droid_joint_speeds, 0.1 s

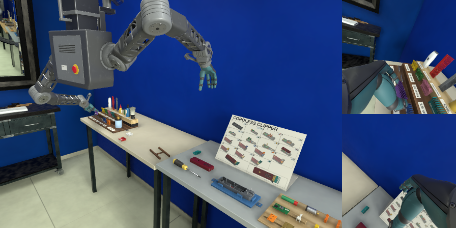R joints 38 126 -49 124 106 -34 8, 392 -509 1341, 0 0 -100, 100 0 0, 96, tips 15 -12 123, 21 106 124, 4 106 125, -13 107 122. L joints -30 28 17 97 0 -30 115, 415 560 986, 74 -20 -65, -12 -98 17, 28, tips 14 -17 125, 15 -76 126, 6 -45 63, -10 -42 56. Torso joints 616. Base. Camera -639 -1023 1534, 78 56 -30, 59 -81 3

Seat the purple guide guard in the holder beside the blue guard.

[0.00, 0.00, 0.00, 0.00, 0.00, 0.00, 0.00, 0.00, 0.000, 0.000, 0.000, 0.000, 0.000, 0.000, 0.000, 0.000, 0.000, 0.000, 0.000, 0.000, 0.56, -0.20, 0.02, -0.96, -0.17, 1.16, 0.02, 0.87, 0.000, 0.000, 0.000, 0.000, 0.000, 0.000, 0.000, 0.000, 0.000, 0.000, 0.000, 0.000, 0.000, 0.000, 0.000, 0.00]
